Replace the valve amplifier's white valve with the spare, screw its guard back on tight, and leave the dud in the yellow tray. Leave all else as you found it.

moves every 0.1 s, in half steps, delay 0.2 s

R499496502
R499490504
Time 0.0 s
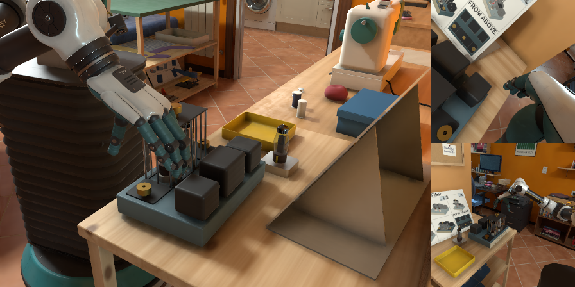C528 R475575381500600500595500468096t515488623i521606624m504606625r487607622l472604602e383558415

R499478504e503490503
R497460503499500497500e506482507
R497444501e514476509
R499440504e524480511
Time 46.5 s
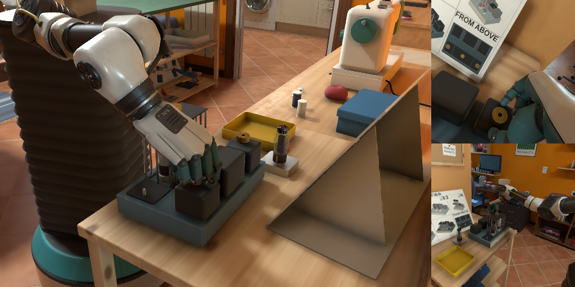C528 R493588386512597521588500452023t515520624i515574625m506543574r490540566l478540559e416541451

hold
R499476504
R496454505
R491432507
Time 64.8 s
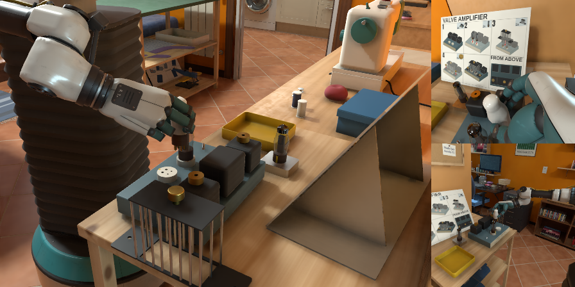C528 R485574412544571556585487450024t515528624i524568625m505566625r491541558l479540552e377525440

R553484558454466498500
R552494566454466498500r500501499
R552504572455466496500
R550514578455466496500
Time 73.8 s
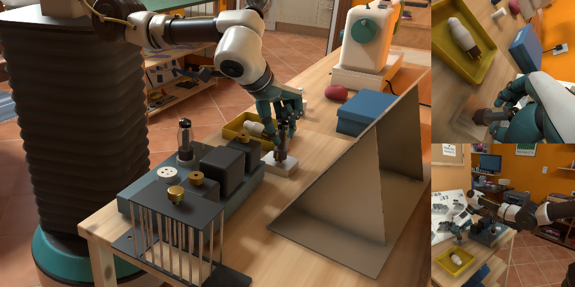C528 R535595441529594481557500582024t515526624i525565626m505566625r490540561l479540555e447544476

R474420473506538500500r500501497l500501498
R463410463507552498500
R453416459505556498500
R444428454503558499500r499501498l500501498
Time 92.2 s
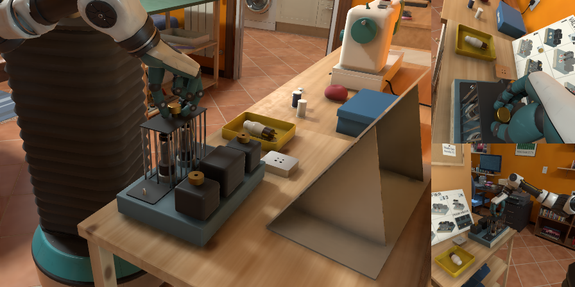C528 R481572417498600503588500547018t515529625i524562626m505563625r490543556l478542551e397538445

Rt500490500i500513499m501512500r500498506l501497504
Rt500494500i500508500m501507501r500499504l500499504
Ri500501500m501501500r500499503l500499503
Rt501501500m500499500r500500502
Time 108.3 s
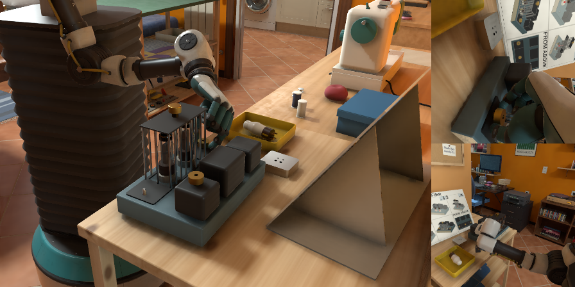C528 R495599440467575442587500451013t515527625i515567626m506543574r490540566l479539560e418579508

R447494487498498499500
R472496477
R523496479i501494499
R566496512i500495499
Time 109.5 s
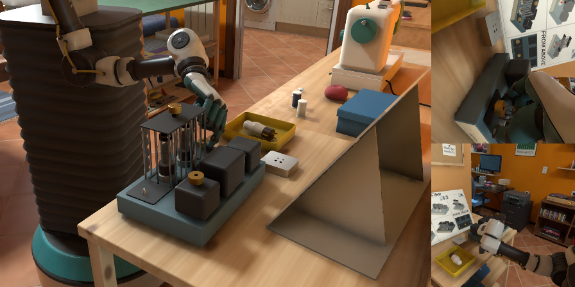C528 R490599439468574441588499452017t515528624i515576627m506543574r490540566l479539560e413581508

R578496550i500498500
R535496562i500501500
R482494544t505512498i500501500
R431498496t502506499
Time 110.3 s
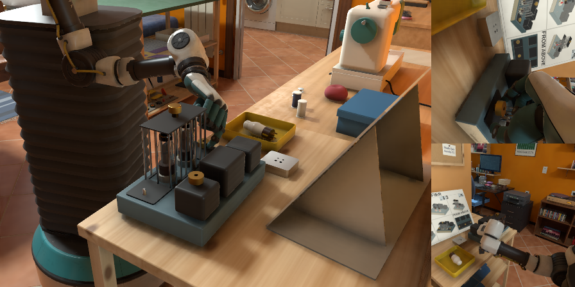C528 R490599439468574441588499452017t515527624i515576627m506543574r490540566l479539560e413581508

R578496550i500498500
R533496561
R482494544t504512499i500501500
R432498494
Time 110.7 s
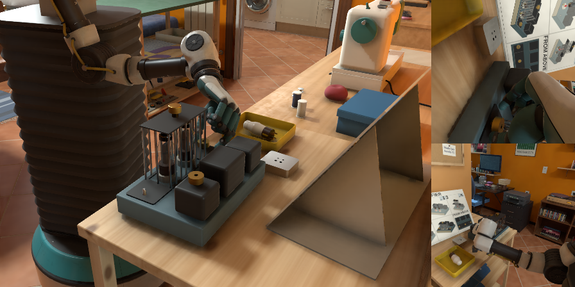C528 R500600442468574441587500452021t513518625i515566625m506543574r490540566l479539560e421578508

R420498456t500502500
R465496445
R515498459t500499500i500488499
R566496507i500492499
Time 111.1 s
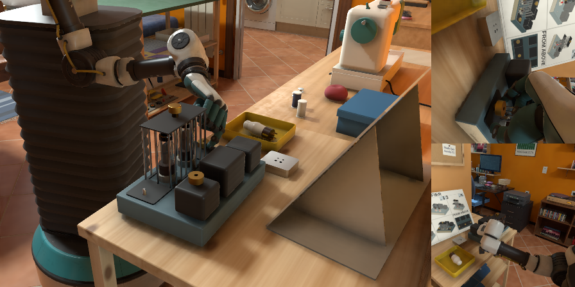C528 R490599439468574441588499452017t515528624i515576626m506543574r490540566l479539560e413581508

R578496550i500498500
R533496561
R482494544t505512499i500501500
R432498494t501506499
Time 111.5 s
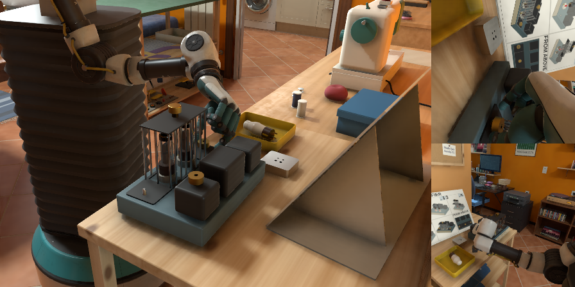C528 R500600442468574441587500452021t513518625i515566625m506543574r490540566l479539560e421578508

R420498456t500501500
R465496445
R515498461i500488498
R565496509i500492499
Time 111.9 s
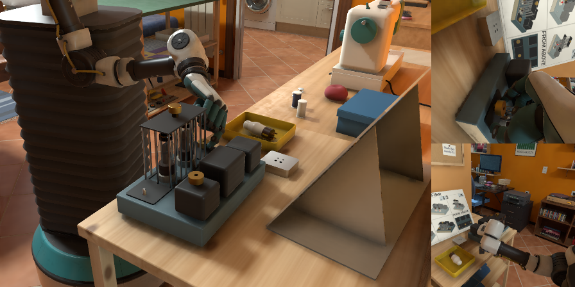C528 R490599439468574441588499452017t515527624i515576626m506543574r490540566l479539560e413581508

R578496550i500498500
R535496560i499500500
R482494542t504511499i500501500
R432498494i500501500
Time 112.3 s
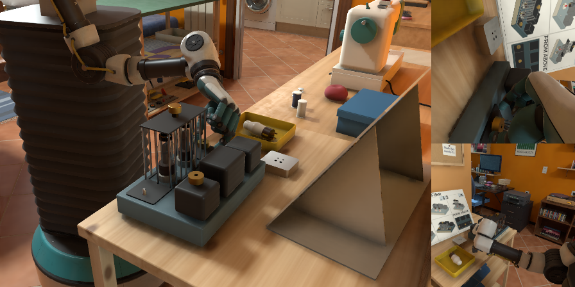C528 R500600442468574441587500452021t513518625i515565625m506543574r490540566l479539560e421578508

R420498456t500501500
R465496445
R515498461i500488499
R565494509i500493499
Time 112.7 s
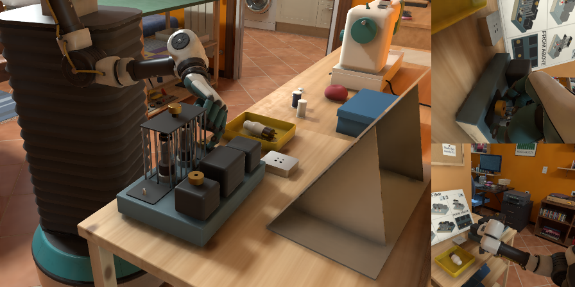C528 R490599439468574441588499452018t515527624i515576626m506543574r490540566l479539560e413581508

R576496549i500498500
R534496559
R482494542t506512499i500501500
R433498497t502506499
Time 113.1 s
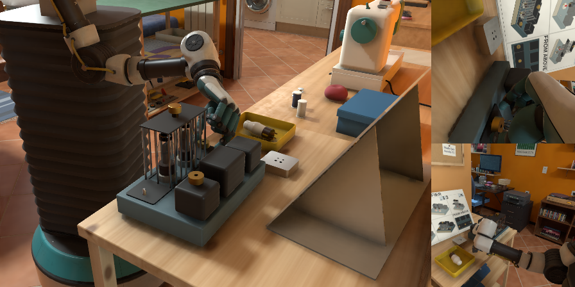C528 R499600442468574441587500452022t512518625i515566625m506543574r490540566l479539560e421578508

R420498456t501502500
R465496445
R513500458t499499500i499488499
R566496507i500492499
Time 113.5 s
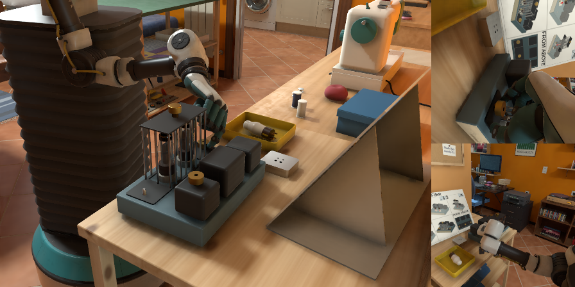C528 R490599439468574441588499452017t515528624i515576626m506543574r490540566l479539560e413581508

R578494550i500498500
R535494562t501501500
R487494546t506512499i500501500
R461498503
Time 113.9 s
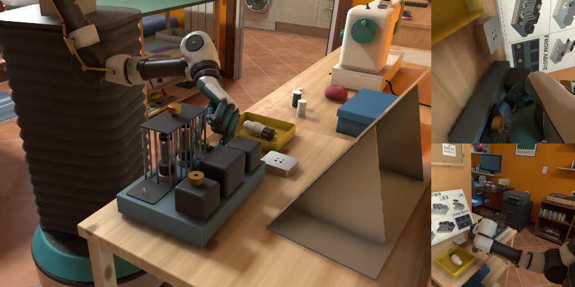C528 R499600441467574441587500452022t512518625i515566625m506543574r490540566l479539560e421578508

R469498469t501502500
R486496469
Rt499499500
R499496502
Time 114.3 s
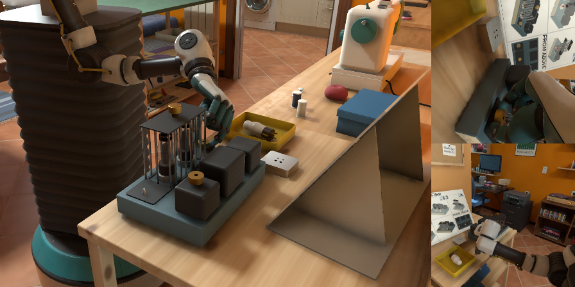C528 R495599441468574441588499452012t516528625i515567625m506543574r490540566l479539560e417579509

hold
hold
hold
hold
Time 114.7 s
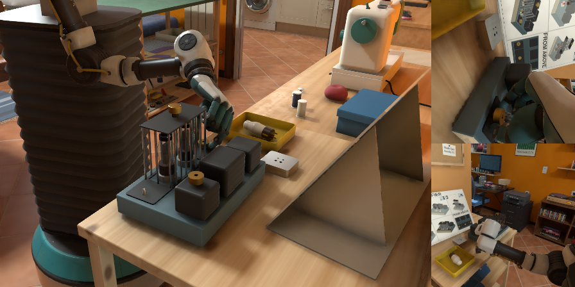C528 R495600440468574441588500452013t515527624i515567625m506543574r490540566l479539560e417579508

hold
R497496501
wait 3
Rt500506500
hold
hold
Rt501507498i501492498
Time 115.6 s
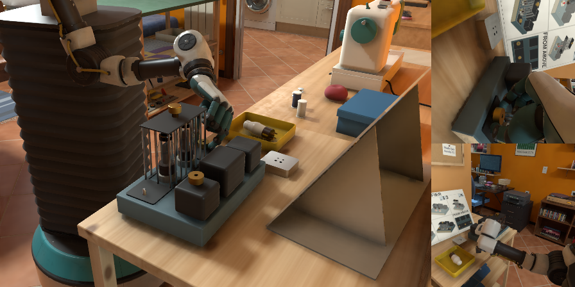C528 R494600440468574441588500452011t515529625i515567625m506543574r490540566l479539560e417579508

Rt502520493i503479493m500500498r500501498l500501498
R500498500t503532486i505468486m500500497r500500497l500500497
R502496501500508500500t504534484i506466484m500500497r500500497l501500497
R502496501500524500500t504535484m500500497r500500497l501500497
R504496500500536500500t504534484m500500497r500500497
R505496498500540500500m500500497l500500498
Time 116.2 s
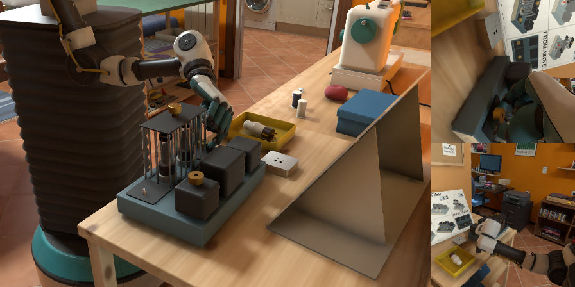C528 R494600440467574442587500450008t515531624i516565625m506544571r490540563l479539557e418579508

R503496497500542500500m500500497r500500497l500500498
R503496499500542500500t507536483i506469486m500500497l500500498
R500494500497532501500
R499494502497518501500i506469486m500500497r500501498l500501498
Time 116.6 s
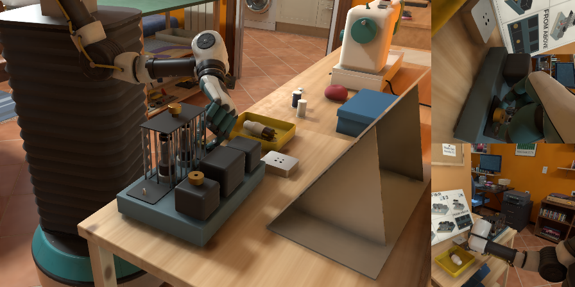C528 R495600440453574453571500429008t513530624i516563624m506544568r490540560l479539554e427575507

R497494501500506500500
hold
Rt508537483i506469486m500501499r500501499l500501499
Rt506529489i504476491
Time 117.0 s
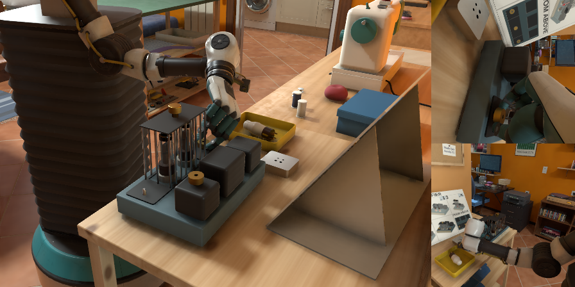C528 R495600440446574459560499420008t512530624i515563624m506544564r490541557l479540552e432572507

Rt502510498i501491498
Rt500499500i500501500m500499501r500499501l500499501
Rt500497500i500503500
Rt500496499i500505500
Rt501489499i500510500m500500505r500500503l500500502
Rt502492500i500510501m500500506r500499504l501499505
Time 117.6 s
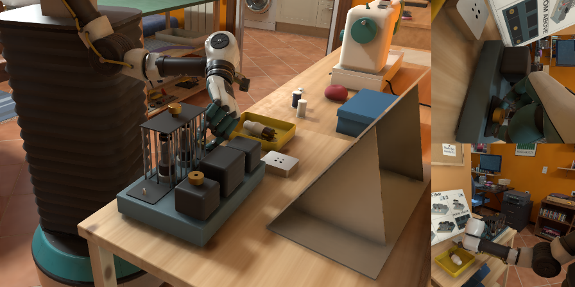C528 R495600440446574460560499420012t513527625i515566625m506544564r490541557l478540552e432572506

Rt502496500i500503500m500500506
Ri500499500m500500505r500500505
Rm500500504l500500502
Rr500501503l500500502
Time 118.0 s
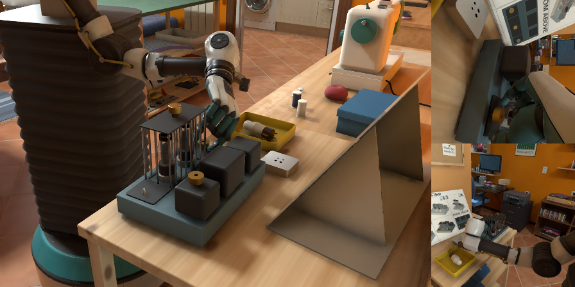C528 R495600440446574460559500420025t514519624i515575625m506543570r490540561l479539556e432572506

Rm500500502
Rr500500501l500500502
hold
R501486503
R505464504
R515438499507496494500
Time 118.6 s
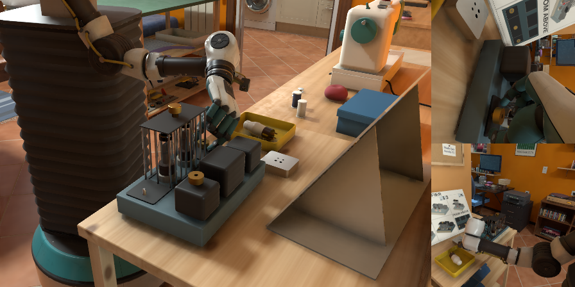C528 R495600440446574460559500420023t515520624i515573625m506543574r491540565l478539560e432572506

R526418486518490485500
R534408470529486479500
R539408457537484475500
R536416443539484476500
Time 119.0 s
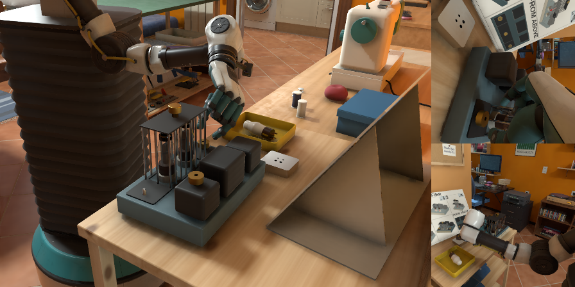C528 R498590439451579463562501421023t515520624i515573625m506543574r491540566l478539560e435569504

R529428427538484478500
R515446414538486478500
R497466403537488475500
R480488399533488474500
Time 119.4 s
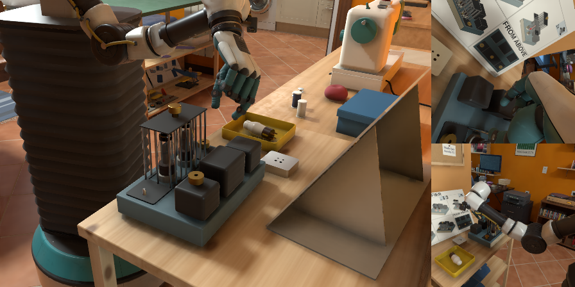C528 R506574428467592481571511430023t515520624i515573625m506543574r491540566l478539560e441559488

R465504398530488471500
R455516402526488469500
R447524408524488468500
R443530413521488465500
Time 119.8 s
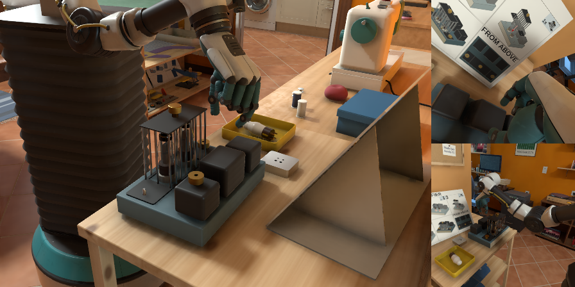C528 R505571408484599502579514440023t515520624i515573625m506543574r491540566l478539560e433549466

R439534411520488463500
R446528431515490469500
R469514463
hold
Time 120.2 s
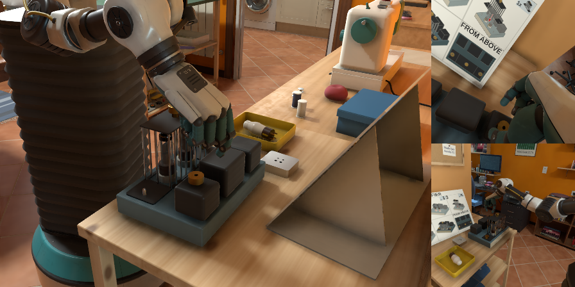C528 R495577390505598517586505450023t515520624i515573625m506543574r491540566l478539560e418542452

hold
hold
hold
hold
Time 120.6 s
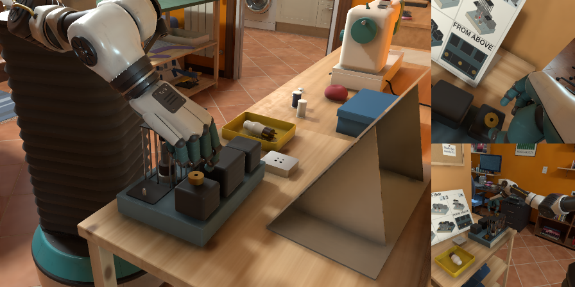C528 R492579386511597521587500452023t515520624i515573625m506543574r491540566l478539560e415539449

R496496505
R496496505
hold
hold
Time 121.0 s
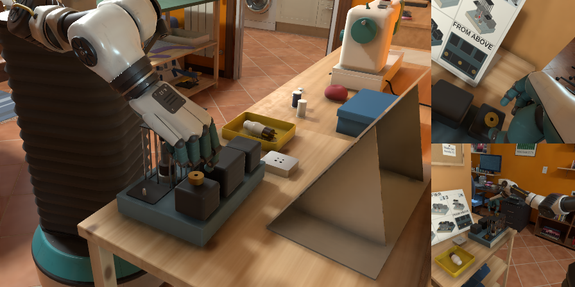C528 R492580386511597521587500451023t515520624i515573625m506543574r491540566l478539560e415539449

R499514508
R502532511
R502538511
R500530506
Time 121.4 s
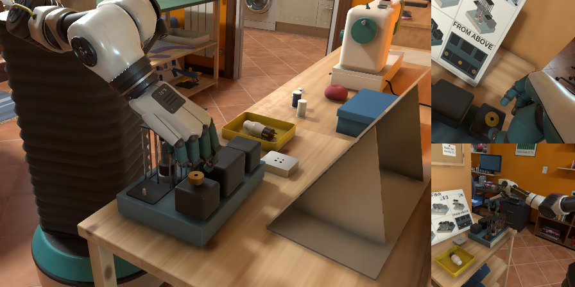C528 R492581386512597521587500451023t515520624i515573625m506543574r491540566l478539560e415540449

R499516504
hold
hold
hold
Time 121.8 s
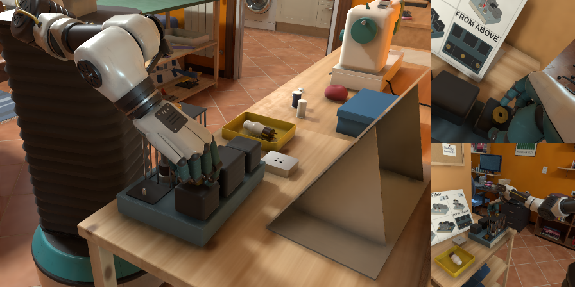C528 R492588387511597521587500451023t515520624i515573625m506543574r491540566l478539560e416542451

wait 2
R498492506
hold
R499494504
hold
R499496504501500498500
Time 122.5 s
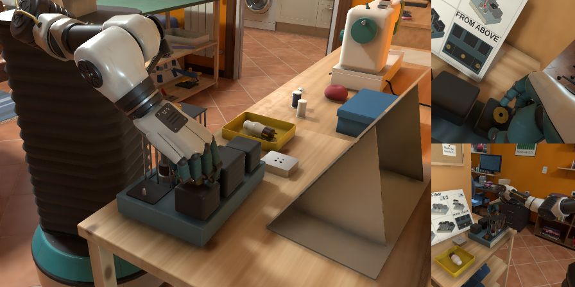C528 R493587387511597521587500451023t515520624i515573625m506543574r491540566l478539560e415542451

hold
Rt500504500i500496500
hold
Rt500504500
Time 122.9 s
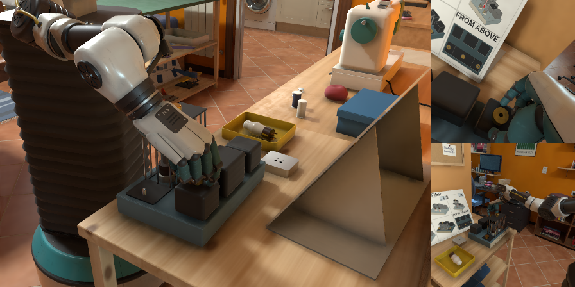C528 R493588387512597521587500451023t515520624i515573625m506543574r491540566l478539560e415542451

Rt500504500i500496500
Rt500504500
Rt500504500i500496500
Rt500504500i500496500
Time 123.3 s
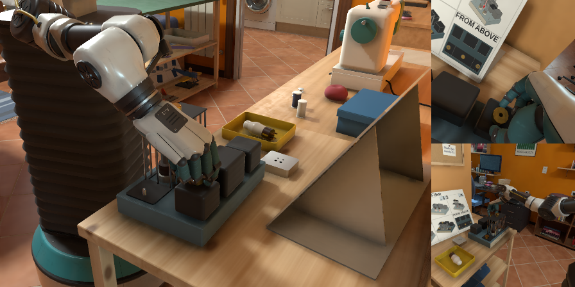C528 R493587387512597521587500451017t515524624i515569625m507543574r491540566l478539560e415542451

Rt500504500
Rt500499500i499500500
Rt501506498i501494498m500500499l501500499
Rt501512496i502488496m500500497r500500497l501500497
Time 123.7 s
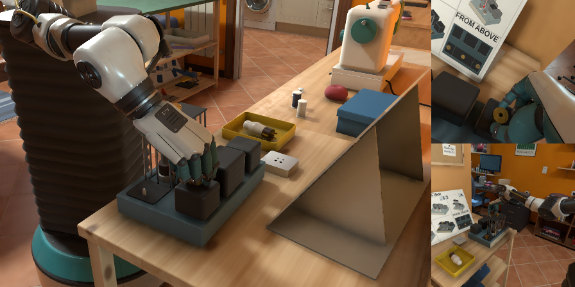C528 R493587387512597521587500451011t515528625i515566625m507543574r491540566l478539560e415542451

Rt502517495i503484495
R487486506m500500497l501500497
R468470507t501515496m500500497r499500497l501500497
R442466513498496499500m500500497
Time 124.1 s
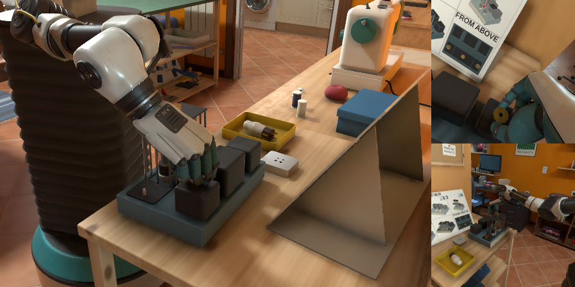C528 R493587387512597521587500451009t515529624i516564625m507543572r491540563l479539557e415542451

R421476522498492499500m500500497r500500497l500500498
R414496530499490502500m500500497r500501497l500500498
R420526537
R437550539m500500497r500501498l500501498
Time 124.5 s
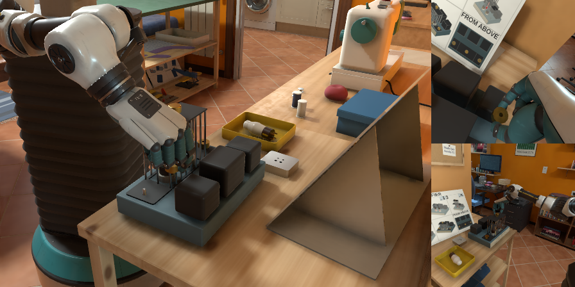C528 R481583389511597520589499454009t515530624i516564625m507543568r490540560l479539554e398541446

R460556532
R480544518503500499500m500501497r500501498
R495524509
Rt502515496r499501499l500501499
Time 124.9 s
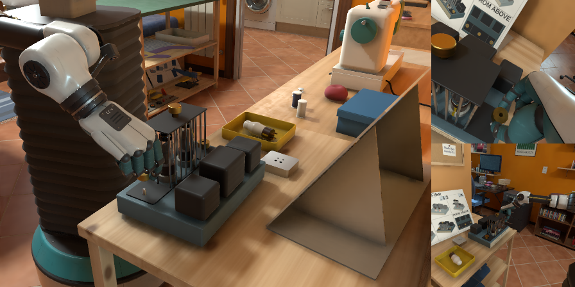C528 R470593395510597521590500456009t515530624i516564625m507543565r490541558l479540552e379534443

hold
hold
R497500501m500501499r500502499l500501499
R498506499
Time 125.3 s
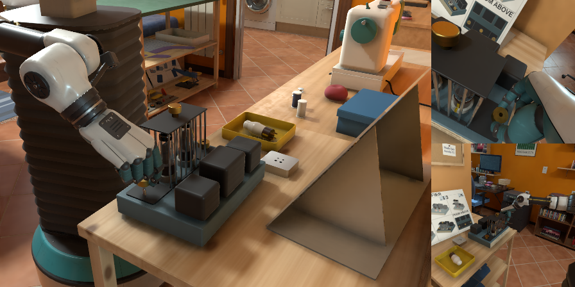C528 R470595396511597522590500456010t515530624i516564625m507544563r490542556l478541551e378535443

R498508499
R500508500
R499508502
R499506504
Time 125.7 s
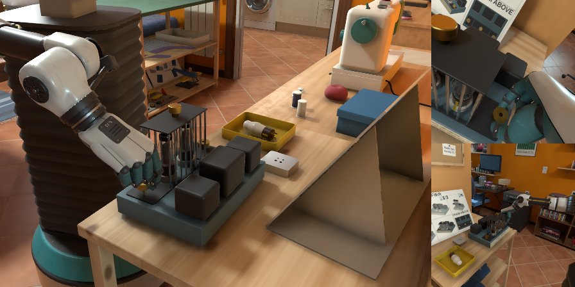C528 R469597395511597522590500456010t515530624i516564625m507545562r490543556l478542551e379537444

hold
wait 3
R499498502
hold
hold
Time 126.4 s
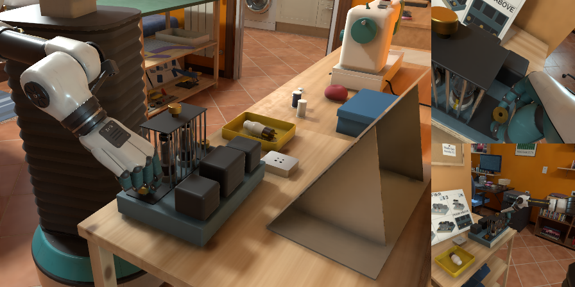C528 R469598395511597522590500456010t516530624i516565625m507545562r490544556l478542551e380538445

Rt501511497i501489497
Rt500504499i500496499
R494498500t500499500i500501500
R469498493
R449498483
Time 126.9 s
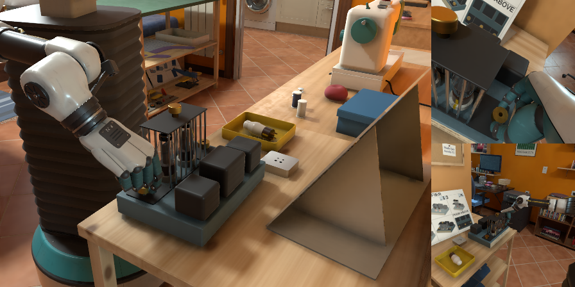C528 R469598395511597522590500456011t516529624i516565625m507545562r490544556l478542551e380539445

R475496476
R521494478i501494499
R565494513t500498500i500498500m500499504r500498504l500499503
R579496551t499498500i499500500m500498507r500499503
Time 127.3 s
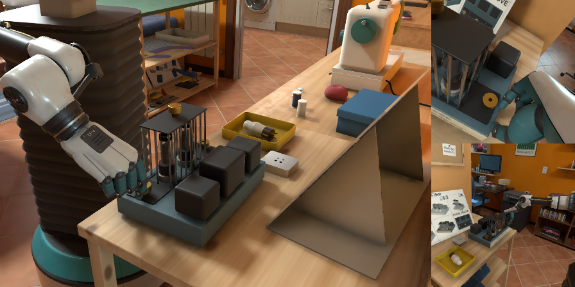C528 R464599391511597521590500456012t516529624i516566625m507545562r490544556l478542551e377534443

R535496560m500499508r500498506l501498506
R486496550t508508500m500500503
R438498501t507512499m500500502r500499504
R423498459t502503500i500501500m500500502r500499503l500500502
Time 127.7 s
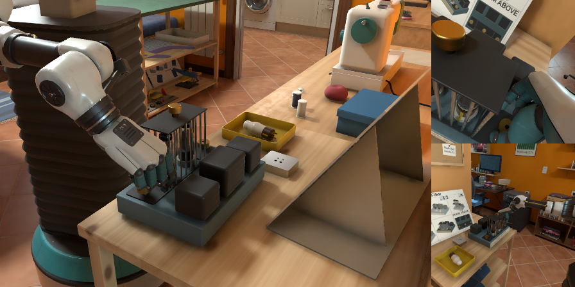C528 R474598398510597521590500456017t513522625i515566625m507544569r490541561l478540555e384543447

R459496444t500501500r500500502l500500502
R506498455t499499500i500489499m500500503r500500502
R556498504t499499500
R579496546
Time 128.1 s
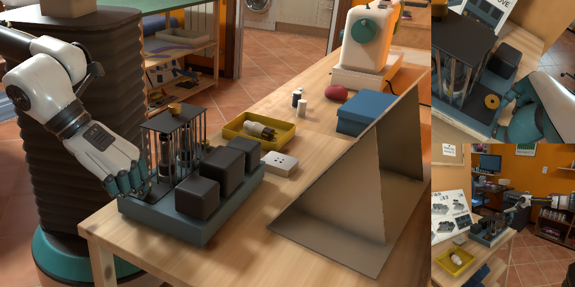C528 R464599391511597521590500456013t516528624i515569625m507544571r490541564l478540558e377533443

R546494562i499500500m499500501r500500501l501500501
R495494554t507507500
R445496510t507513499
R421498465t501504500
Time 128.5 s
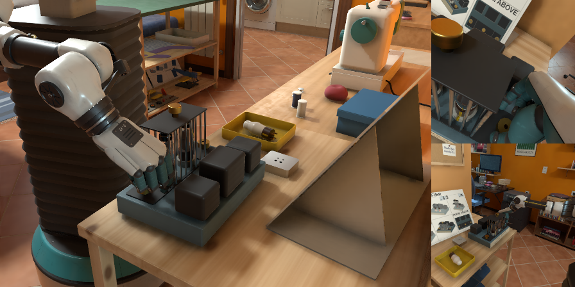C528 R474598398511597522590500456018t513521625i515566625m506543573r490541565l479539559e385543447

R450496443t500501500
R496498447t499499500i500490498
R550498493t499499500
R577496541i500498500m500500501
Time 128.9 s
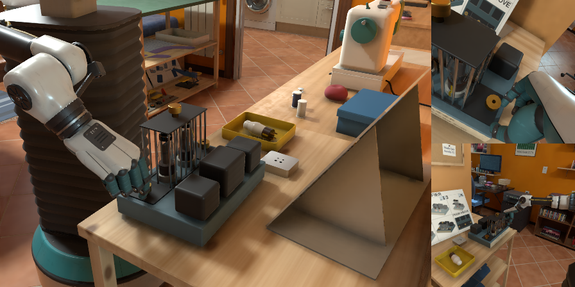C528 R464599391511597521590500456013t516528624i515569626m506543574r490541566l479539560e376533443

R556496561
R505496557t506504500
R458498523t511513499
R425498472t504505499
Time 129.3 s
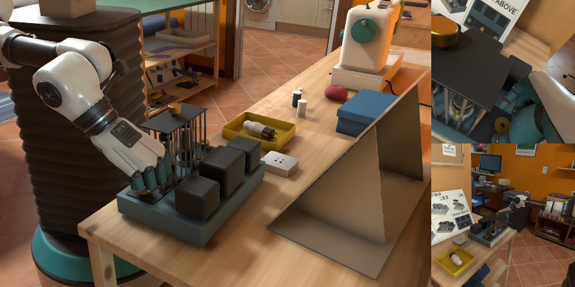C528 R474599397510597522590500456021t510519625i515567626m506543574r490541566l479539560e385543447

R443496447t500501500
R486498446
R539498482i501491498
R572496531i500498499
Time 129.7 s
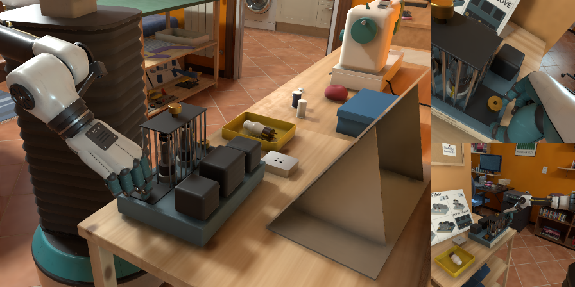C528 R464599392511597521590500456014t516527624i515570626m506543574r490541566l479539560e376533443

R563496560499500502500
R514494561i500501501
R467496533t510512499
R426498481t504506499
